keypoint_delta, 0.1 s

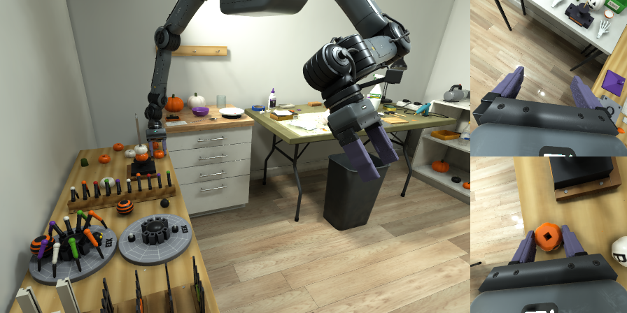R -369 536 1191, 18 83 -53, -95 0 -32, 52. L 272 211 436, 45 77 -46, -71 0 -70, 94. Base. Camera 1297, 1 42 91, 100 -2 0

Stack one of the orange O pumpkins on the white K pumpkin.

R500487499494500498503500503 L500500500 B500500500
